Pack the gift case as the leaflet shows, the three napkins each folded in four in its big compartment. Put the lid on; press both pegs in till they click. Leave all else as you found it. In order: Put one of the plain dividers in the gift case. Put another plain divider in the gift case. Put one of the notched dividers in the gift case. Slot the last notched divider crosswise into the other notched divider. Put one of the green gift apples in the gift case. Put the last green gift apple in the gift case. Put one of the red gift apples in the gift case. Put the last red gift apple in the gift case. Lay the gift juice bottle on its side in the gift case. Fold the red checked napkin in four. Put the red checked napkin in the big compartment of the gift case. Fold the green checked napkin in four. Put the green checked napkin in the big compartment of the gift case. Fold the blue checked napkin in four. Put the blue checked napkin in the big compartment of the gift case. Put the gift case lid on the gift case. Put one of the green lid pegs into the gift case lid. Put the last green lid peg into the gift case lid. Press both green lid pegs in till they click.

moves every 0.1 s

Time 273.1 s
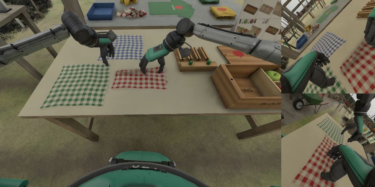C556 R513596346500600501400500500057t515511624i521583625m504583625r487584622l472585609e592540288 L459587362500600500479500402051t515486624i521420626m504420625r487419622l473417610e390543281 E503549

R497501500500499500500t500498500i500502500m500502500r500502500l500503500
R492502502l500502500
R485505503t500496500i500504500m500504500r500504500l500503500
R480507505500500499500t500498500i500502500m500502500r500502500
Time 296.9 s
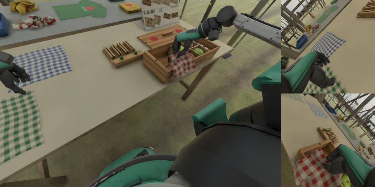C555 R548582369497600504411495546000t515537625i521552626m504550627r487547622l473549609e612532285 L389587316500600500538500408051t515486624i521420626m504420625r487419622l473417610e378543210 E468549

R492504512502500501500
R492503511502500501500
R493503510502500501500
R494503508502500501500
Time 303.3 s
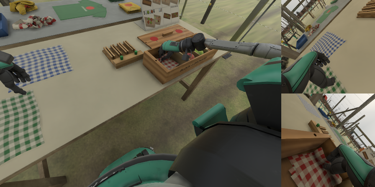C555 R535603388483595525414473543000t515537625i521552626m504550627r487547622l473549609e603533300 L389587316500600500538500408051t515486624i521420626m504420625r487419622l473417610e378543210 E468549

R501501499493500496500
R501501498492500495500
R501500498492500494500
R502501499492500494500
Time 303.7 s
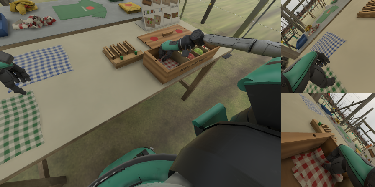C555 R536603387489598515412483545000t515537625i521552626m504550627r487547622l473549609e602533302 L389587316500600500538500408051t515486624i521420626m504420625r487419622l473417610e378543210 E468549

R502501499493500494500
R501501498493500494500
R501501498492500495500
R502501498492500495500
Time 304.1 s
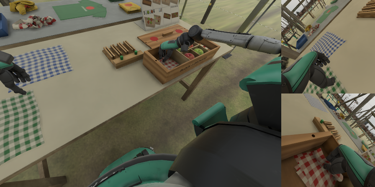C555 R537604386497600505411495546000t515537625i521552626m504550627r487547622l473549609e599532305 L389587316500600500538500408051t515486624i521420626m504420625r487419622l473417610e378543210 E468549

R502501499492500495500
R501501499493500495500
R501501499494500495500
R501501498495500496500e495496506
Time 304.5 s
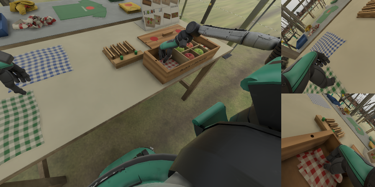C555 R538605385503600495411505546000t515537625i521552626m504550627r487547622l473549609e596532308 L389587316500600500538500408051t515486624i521420626m504420625r487419622l473417610e378543210 E468549

R501500499497500497500
hold
hold
hold
R500500500499500500500
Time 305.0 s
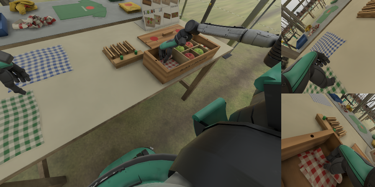C555 R538605384506599492412509546000t515537625i521552626m504550627r487547622l473549609e595531309 L389587316500600500538500408051t515486624i521420626m504420625r487419622l473417610e378543210 E468549

R500501499
R500503499
R500503499
R501503500499500499500
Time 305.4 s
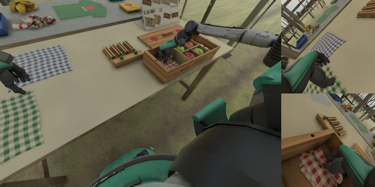C555 R538605384506599491412509546000t515537625i521552626m504550627r487547622l473549609e595531310 L389587316500600500538500408051t515486624i521420626m504420625r487419622l473417610e378543210 E468549

R501503500
R501504500
R500504499
R500504499499500500500
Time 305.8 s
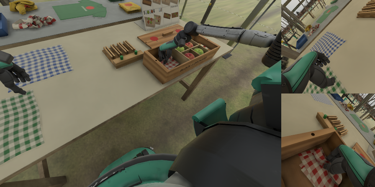C555 R539607384507599490412511546000t515537625i521552626m504550627r487547622l473549609e595531310 L389587316500600500538500408051t515486624i521420626m504420625r487419622l473417610e378543210 E468549

R501504499
R500499500500500500500
R500499500
hold
